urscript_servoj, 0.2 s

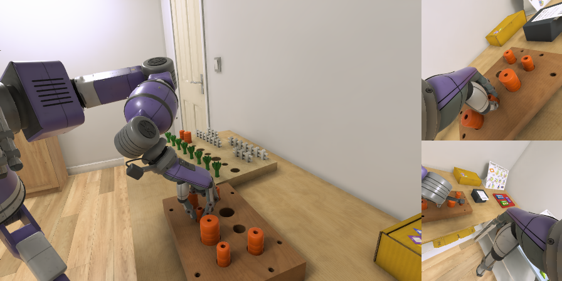R joints 156 20 -80 131 -88 100 -69, 355 16 282, 0 0 -100, 100 0 0, 96, tips 15 -12 123, 21 106 124, 4 106 125, -13 107 122. L joints -36 122 54 124 50 -83 113, 504 283 66, 2 4 -100, -76 -65 -4, 9, tips 15 -35 124, 24 -58 126, 6 -60 125, -10 -43 56. Torso joints 312. Base. Camera 781 -59 391, -53 78 -32, 84 55 -5
servoj([2.7235, 0.3559, -1.3883, 2.2949, -1.5302, 1.7387, -1.2071]) # right
rq_move(0) # right
set_thumb([0.015, -0.012, 0.123]) # right
set_index([0.021, 0.106, 0.124]) # right
set_middle([0.004, 0.106, 0.125]) # right
set_ring([-0.013, 0.107, 0.122]) # right
servoj([-0.6361, 2.1293, 0.9442, 2.1707, 0.8708, -1.4466, 1.9807]) # left
rq_move(230) # left
set_thumb([0.015, -0.035, 0.124]) # left
set_index([0.024, -0.058, 0.126]) # left
set_middle([0.006, -0.060, 0.125]) # left
set_ring([-0.010, -0.043, 0.056]) # left
set_torso([0.312])
set_base([0.000, 0.000, 0.0000])

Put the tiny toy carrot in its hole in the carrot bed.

servoj([-0.6372, 2.1293, 0.9437, 2.1697, 0.8699, -1.4452, 1.9808]) # left
rq_move(232) # left
set_thumb([0.015, -0.034, 0.124]) # left
set_ring([-0.010, -0.042, 0.056]) # left
set_base([0.000, 0.000, 0.0002])
